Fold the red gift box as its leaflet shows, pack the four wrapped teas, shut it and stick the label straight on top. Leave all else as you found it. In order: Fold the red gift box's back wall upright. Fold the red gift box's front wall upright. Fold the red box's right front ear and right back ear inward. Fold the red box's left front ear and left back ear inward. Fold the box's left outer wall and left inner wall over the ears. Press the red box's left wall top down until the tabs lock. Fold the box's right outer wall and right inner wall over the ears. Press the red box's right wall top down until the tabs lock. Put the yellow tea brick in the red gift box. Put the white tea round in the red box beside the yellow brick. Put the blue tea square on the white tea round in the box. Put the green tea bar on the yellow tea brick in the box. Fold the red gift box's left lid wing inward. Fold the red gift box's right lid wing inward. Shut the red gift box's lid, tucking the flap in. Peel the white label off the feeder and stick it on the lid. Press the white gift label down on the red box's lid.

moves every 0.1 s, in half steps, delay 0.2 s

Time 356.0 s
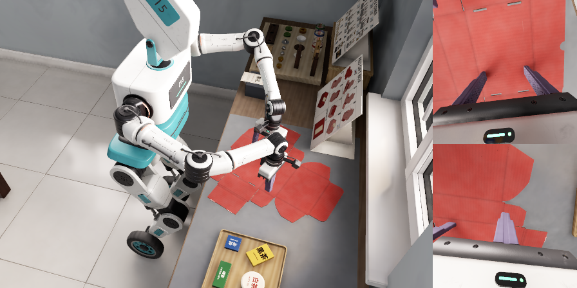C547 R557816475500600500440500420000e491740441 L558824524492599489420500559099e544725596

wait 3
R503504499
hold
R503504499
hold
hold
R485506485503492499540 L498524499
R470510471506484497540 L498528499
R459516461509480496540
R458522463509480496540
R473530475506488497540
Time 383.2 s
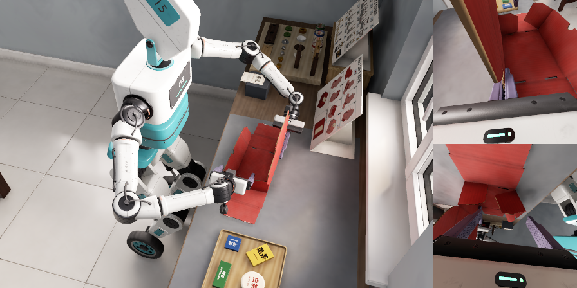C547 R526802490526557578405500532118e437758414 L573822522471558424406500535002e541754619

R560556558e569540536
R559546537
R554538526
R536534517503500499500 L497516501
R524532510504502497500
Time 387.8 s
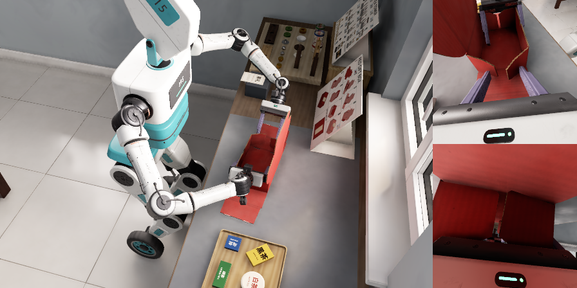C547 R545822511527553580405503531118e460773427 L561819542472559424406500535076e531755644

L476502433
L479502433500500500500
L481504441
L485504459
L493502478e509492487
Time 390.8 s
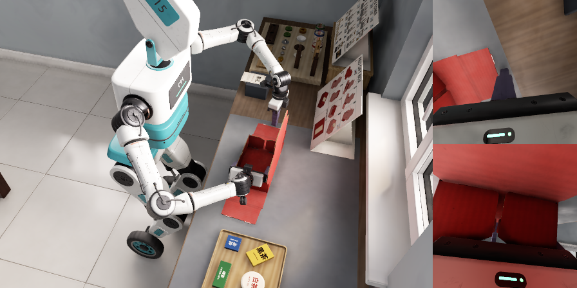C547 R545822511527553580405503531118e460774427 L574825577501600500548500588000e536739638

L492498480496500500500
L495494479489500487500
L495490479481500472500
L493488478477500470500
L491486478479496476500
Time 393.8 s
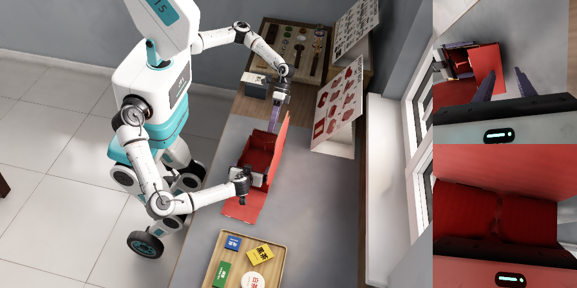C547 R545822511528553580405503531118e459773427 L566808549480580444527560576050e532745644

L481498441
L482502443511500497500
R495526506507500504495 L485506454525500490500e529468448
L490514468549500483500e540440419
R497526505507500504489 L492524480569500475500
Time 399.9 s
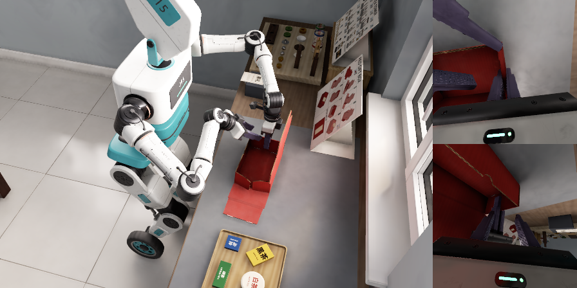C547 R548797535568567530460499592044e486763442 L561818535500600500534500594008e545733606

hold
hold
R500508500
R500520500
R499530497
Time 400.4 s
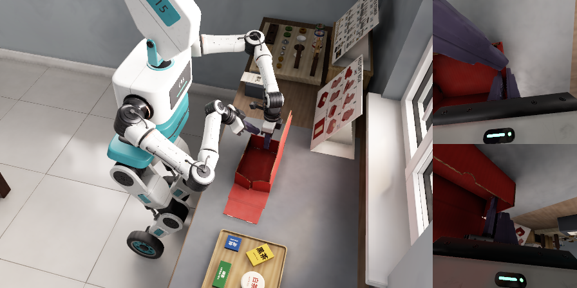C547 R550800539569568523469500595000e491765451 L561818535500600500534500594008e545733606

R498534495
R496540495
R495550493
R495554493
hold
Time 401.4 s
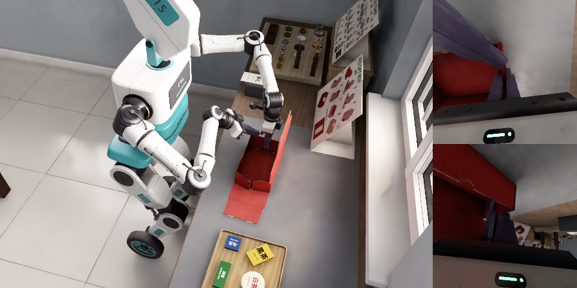C547 R550803539573563524469499595000e488769449 L561819535500600500534500594009e545734606

L499520502502500501506
hold
hold
hold
R496550495
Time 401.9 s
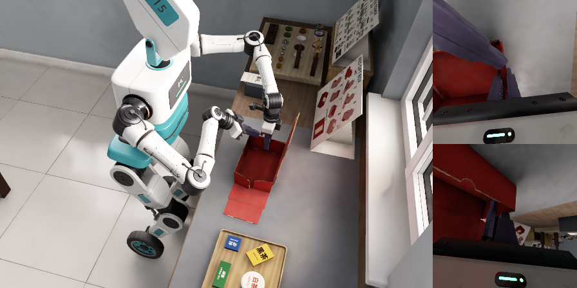C547 R550804539573564524469500595000e488769449 L561820535501600500534500594009e545734606

hold
hold
hold
L500514500499500502517
hold
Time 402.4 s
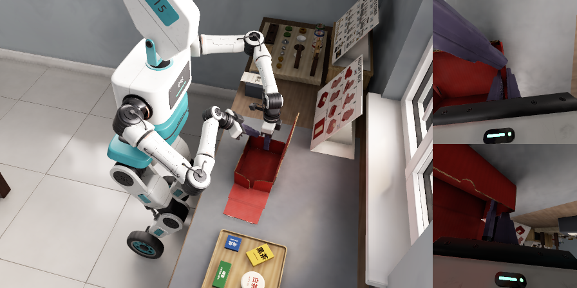C547 R550804539573564524469500595000e488769449 L561820535501600500534499594009e545734606

hold
hold
L502510501
hold
L510488498
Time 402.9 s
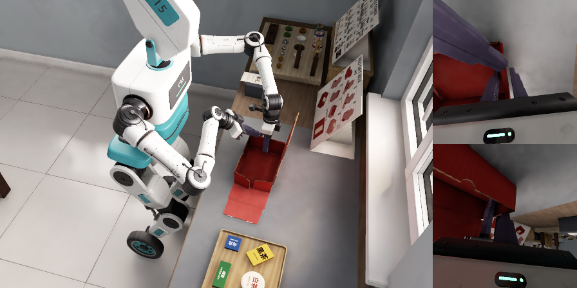C547 R550804539573564524469499595000e488769449 L561821535500600500534500594026e545735606

L519464494
L521438495e498462495
L515414497
L513424505
L513464518
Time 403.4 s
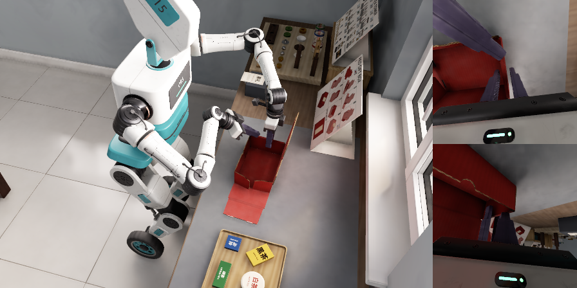C547 R550804539573564524469499595000e488769449 L564811535500600500534500594026e545731606

L512502520
L508526511
L504536502
L503536499
L504538500
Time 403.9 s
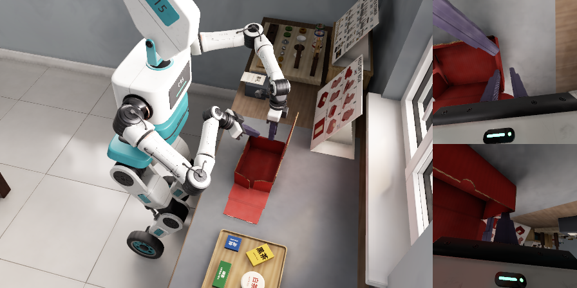C547 R550804539573564524469499595000e488769449 L565806537500600500534500594026e544727609

L504544502
L504548502
hold
hold
R495528497 L504520502
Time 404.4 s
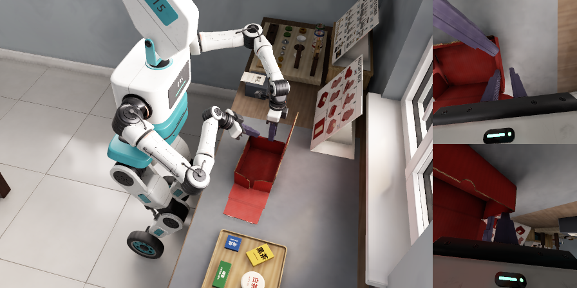C547 R550804539573564524469500595000e488769449 L565806537500600498534502594025e544728609

R495506497 L503498499
R497480496 L494486490
R499456497e517466502 L486482479
R500446500e517462502 L486490484
R497456494497494501500e503476490 L496508495
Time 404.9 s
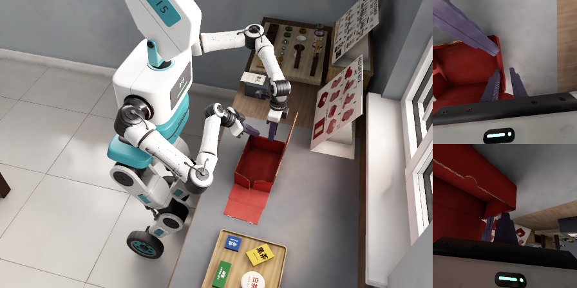C547 R550799538570568523469500595000e490765450 L564804535500600500534500594026e544727607

R487478455492468498500e450494431 L500534500
R473500412488442498500e397482373 L500558500
R468506400488436496500 L499564497
R472504411488440496500 L500560500
R476504416486444497500 L501554503
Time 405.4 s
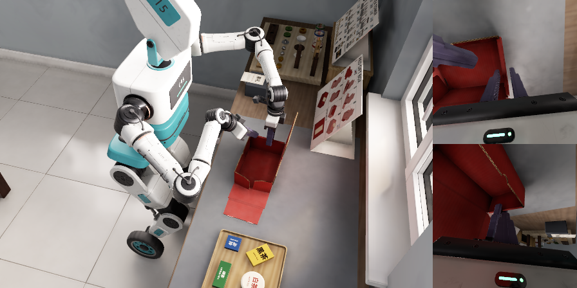C547 R546794526561570537443506582000e481760435 L563812534500600500534500594026e544729606

R480506413481446497500 L500544500
R483506410475444496500 L501534498
R483508406471442496500 L500528500
R483508399469436495500 L500520500
R480512391466432496500 L500512500500500500474
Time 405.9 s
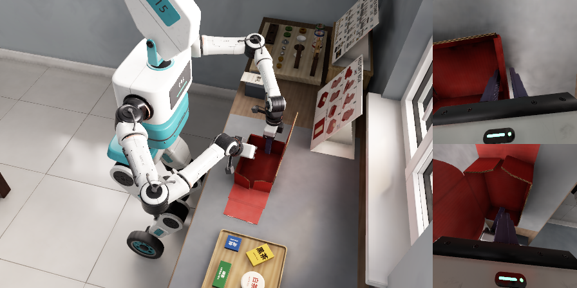C547 R540795498537577551408521534000e456747417 L563825534500600500534500594026e545737604

R480522382464434495500 L500514500
R479538379464438495500
R479558383469448495500
R479574392471456494500
R479572410471452494500 L502514505
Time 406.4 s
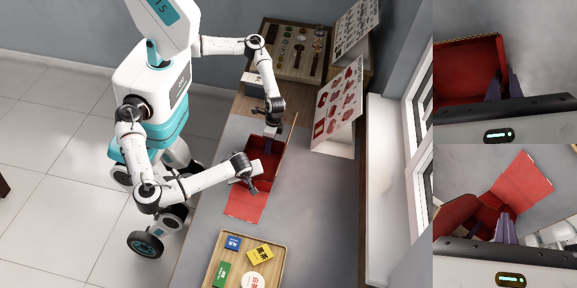C547 R535801470516589542407528476000e454745416 L563824534500600499534501594010e545737604

R479558426469442495500e508498502
R485542443463430497500
R486530452462422499500
R488526462462418499500
R492524467465424498500
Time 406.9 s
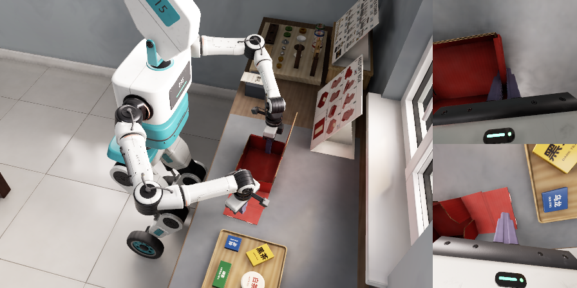C547 R529816449503598520438517424000e454746416 L563824534500600499534501594009e545737604

R495528475479450498500
R497534485491480500500
R497532492
R501524498
R502514501
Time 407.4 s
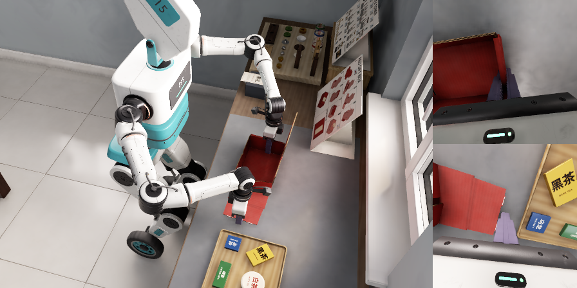C547 R527824442500600500479500402000e457747417 L563824534500600499534501594009e545737604

hold
hold
R510504512500500500500
R514502521500498500500
R514500521
R510498519502500496500
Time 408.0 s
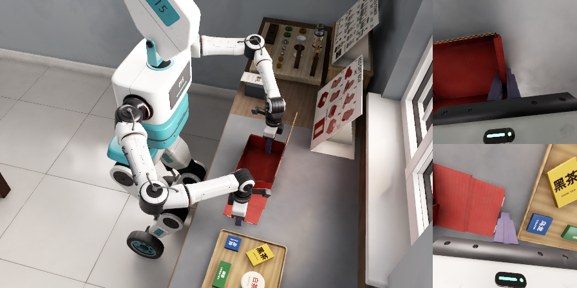C547 R528825443500600499480499402000e459748418 L563824534500600499534501594009e545737604

R510494516500500482500
R508490515497498467500
R505486516495500461500
R506484519497506467500
R507480522498524481500
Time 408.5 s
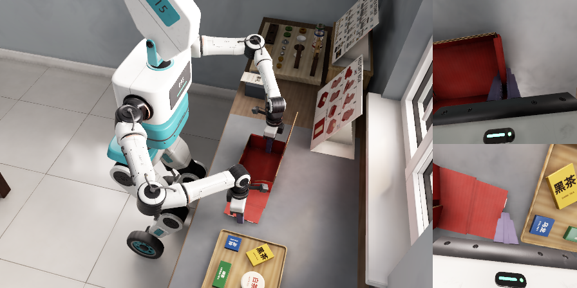C547 R529824444511599495479498402000e454748416 L564824535500600500534500594009e545737604

R507474526502538492500
R508468529504528497500
R510466532506508501500e522486505
R514468539510498507500e529482506
R514472539510496512500 Le501500494
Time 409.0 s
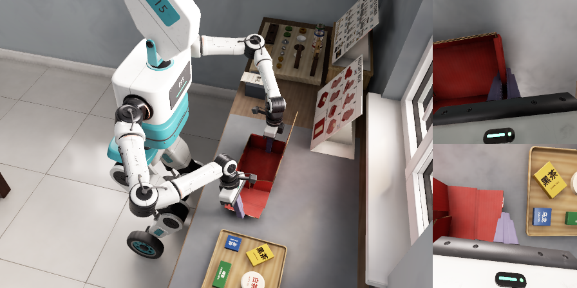C547 R529817447524596486458497409000e452746415 L564824535500600500534500594009e545737604

R510486528507496508500
R506500514
hold
hold
R507510517537494499500
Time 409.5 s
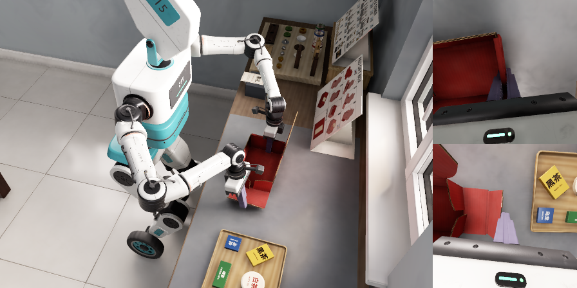C547 R531811452519598490460498408000e457743416 L564824535500600500534500594009e545736604

R511514526568488499500
R514528521574486500500
R516542517565484500500
R513548514542490497500
R509540514521498495500
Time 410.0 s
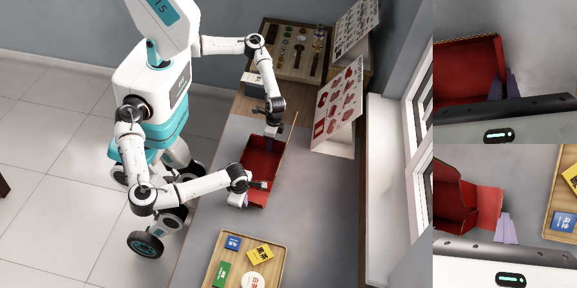C547 R533814456517594529467533412000e450747414 L564824535500600500534500594009e545736604

R509506514509500496500
R510480519503500499515
R517460529
R520448540503500499535
R522454549509498496500
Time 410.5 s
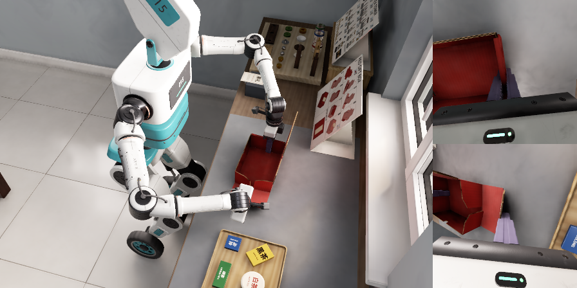C547 R535819458518585549471552420000e449752415 L564824535500600500534500594009e545736604

R523466559518498491531
R520478549522500491500
R521484551524500492500
R522490558514500494500
R522496561503500499500
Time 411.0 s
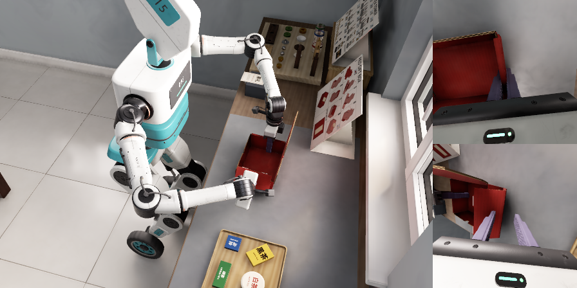C547 R540807471521578559474563427049e453753416 L564824535500600500533500594009e545736604

R519500555489500503500
R516506544475500510500
R511516531452500518500
R508524520430500527500e613440556
R505530507422500529500
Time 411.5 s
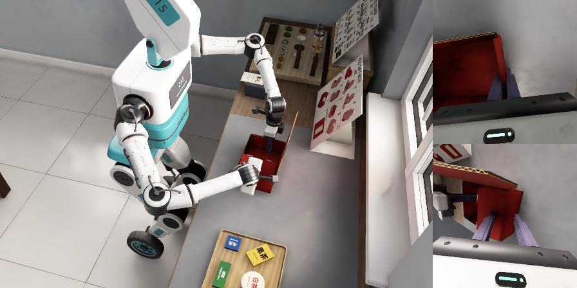C547 R545806484520581556473559424049e461752420 L564824535500600500534500594009e545736604

R502532496426500525500
R498534486454500515500
R495534479
R492534476
R493528478500500500460
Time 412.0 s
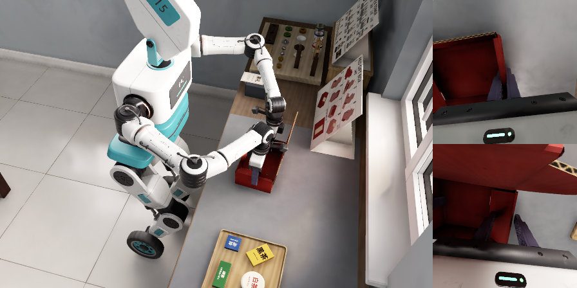C547 R545813486500600501467501406050e487741437 L564824535500600500534500594009e545736604

R497514487500500500460
R501506494499500502460
hold
R500502496497500501468
hold
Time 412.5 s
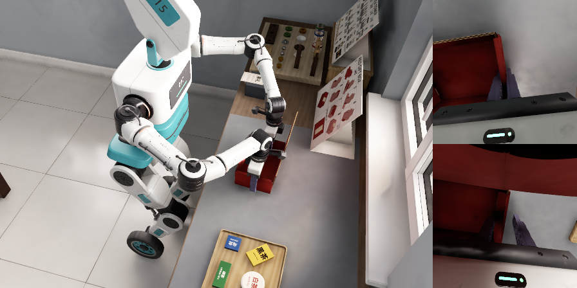C547 R544819482500600501467500406032e486743436 L564824534500600499534500594009e545736604

hold
hold
hold
hold
hold
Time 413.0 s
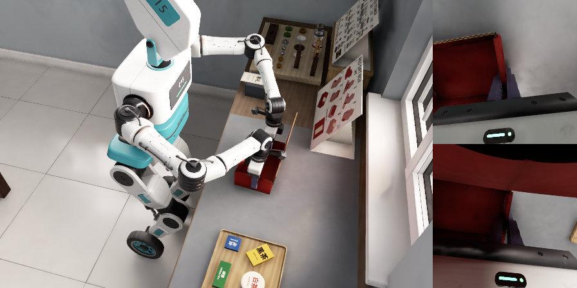C547 R544819482500600500466500406010e486743436 L563824534500600499534501594009e545736604

hold
R501500498500500500500
hold
hold
hold
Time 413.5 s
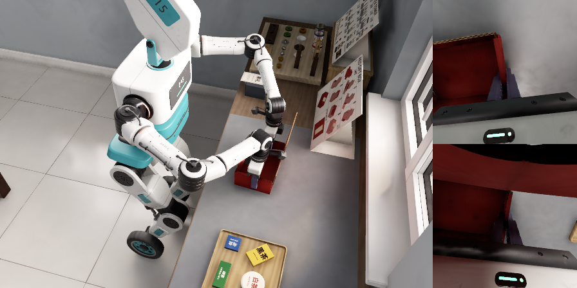C547 R544819482500600500466500406008e486743436 L563824534500600499534501594009e545736604

hold
L498514508502500501517
hold
hold
hold
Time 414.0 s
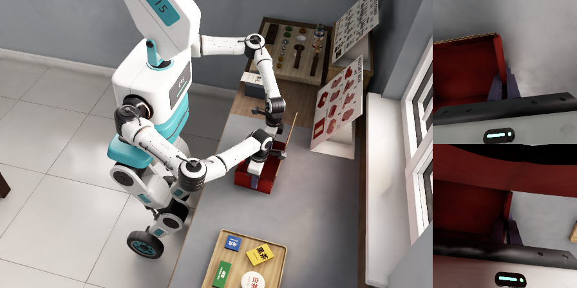C547 R544819482500600500466499406008e486743436 L563824534500600499534501594009e545736604

hold
hold
hold
L493490496
L490456497
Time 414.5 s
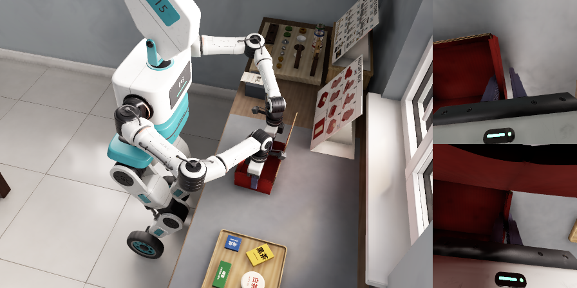C547 R544819482500600499466499406008e486743436 L564824535500600500534500594024e545736605

L492414498
L491390500500498500500
L478402500491482500500
L461428498477458501500
L454456494468440506500
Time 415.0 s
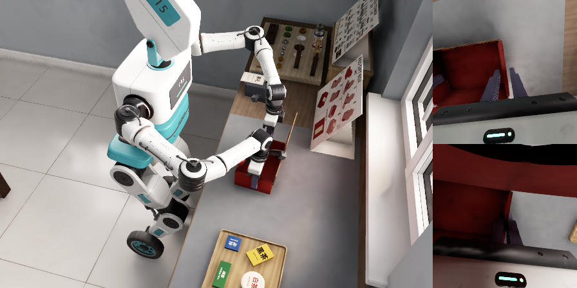C547 R544819482500600500466499406008e486743436 L561805534500600499532501595026e544728607

L457472491465432511500e485496573
L466486487469428520500e486504562
L476494485473428531474e489518548
L481498484474430538500e489524544
L486498484473430540500e486522545
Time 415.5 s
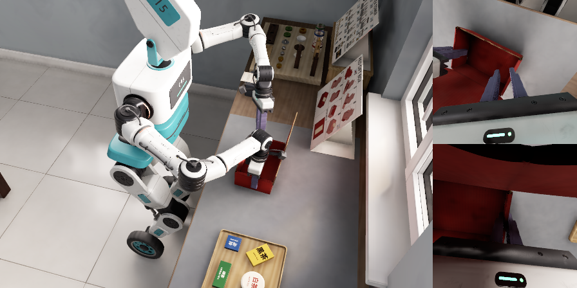C547 R544819482500600500466500406008e486743436 L550796532499595468464529589026e540726627

L487498482474430538500
L490498481474430538500
L484496469475432535500
L477498452476436528500
L472500441478440525500
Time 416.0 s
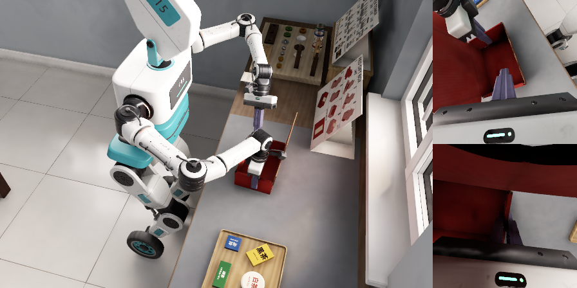C547 R544819482500600500466499406008e486743436 L547795527496584445413524543000e537731637

L469502439479444523500e514522473
L470502437481448519500
L470502433483450516500
L471504422485448512500
L471508413486446509500e522566374
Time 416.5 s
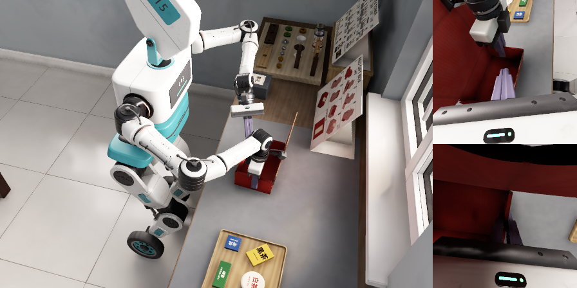C547 R544819482500600499466499406008e486743436 L539796510513572432401507489000e539736632

L471520408491450504500e511560348
L472530414496458500500e495554349
L482532448498474499500e489536404
L495530484e491524469
L504530502
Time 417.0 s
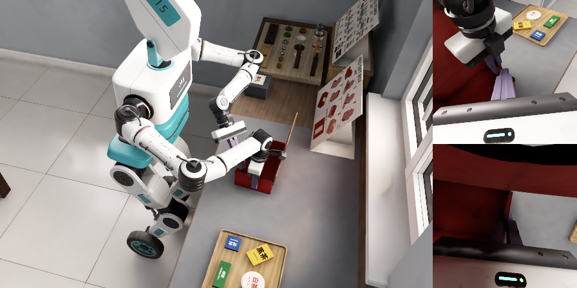C547 R544819482500600500466499406008e486743436 L531801487537568437414500448000e543752598

L502536505
L503546508
L502554510
L502556510
hold
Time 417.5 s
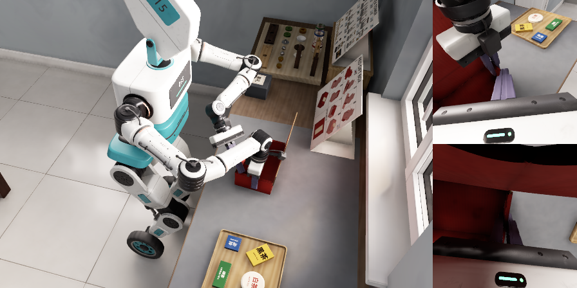C547 R544819482500600500466500406008e485744436 L531803486541564435415500447000e542757595

hold
hold
R500502500500500500506 L502556510
R500508500
R500512500
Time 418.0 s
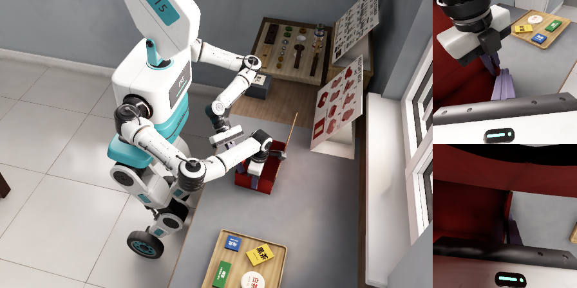C547 R544819482500600500466500406008e485744436 L531803486541563434415500447000e542757595

R500516500 L502556510
R500512500499500502506
hold
hold
hold
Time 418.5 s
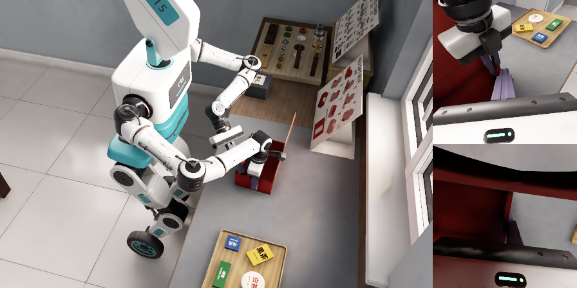C547 R544820482500600500466500406009e485744436 L531804487541563435415500447000e542758595

hold
hold
R499510502499498502517
hold
hold
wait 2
